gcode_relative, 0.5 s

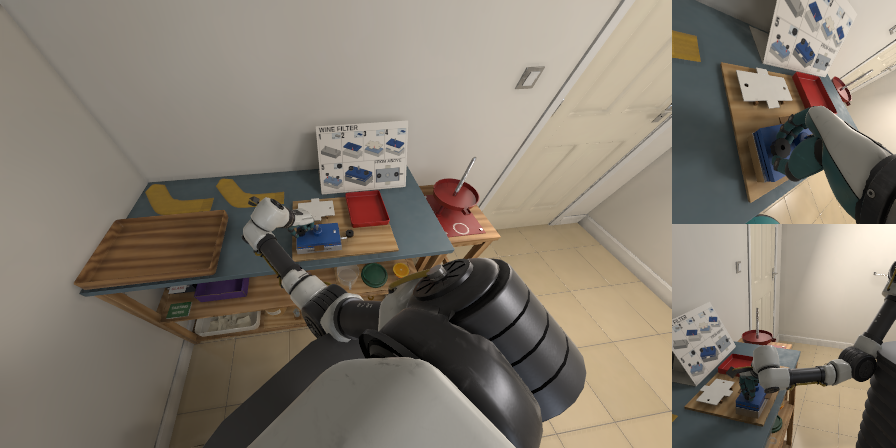R 519 -285 895, -1 0 -100, 21 -98 0, 24, tips 15 28 124, 24 67 125, 6 67 125, -10 40 61, -21 40 55. Base. Head -41 50. Camera 52 -53 1539, 49 -42 -77, -65 -76 0

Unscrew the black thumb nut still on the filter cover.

G91 G1 X-0.3 Y0.1 Z0.3 A0.4 B-0.2 C59.0 S9.1
M100 (thumb) 0.9 7.1 -2.9
M100 (index) -1.0 -3.0 -0.5
M100 (middle) -0.5 -3.4 -1.9
M100 (ring) 0.1 1.0 -4.0
M100 (little) -0.5 0.8 -2.6
